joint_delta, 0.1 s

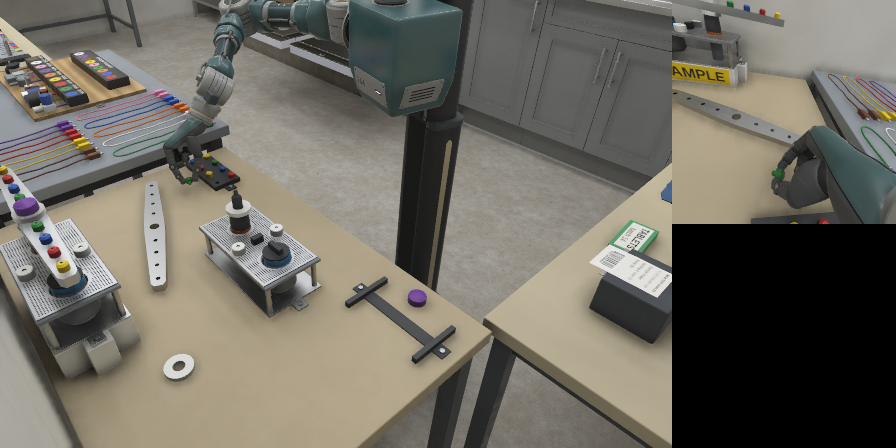R joints 82 61 -102 121 39 -48 97, 520 -116 841, 5 41 -91, 99 -15 -1, 4, tips 15 33 124, 16 60 126, 7 43 68, -10 41 61, -21 40 55. Torso joints 627. Base. Camera 666 937 1458, -36 -71 -60, -89 46 -1

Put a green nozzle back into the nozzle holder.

R552456469515528397470496t500505499i501495498m500500500r500500500l500500500 T499 B500500500
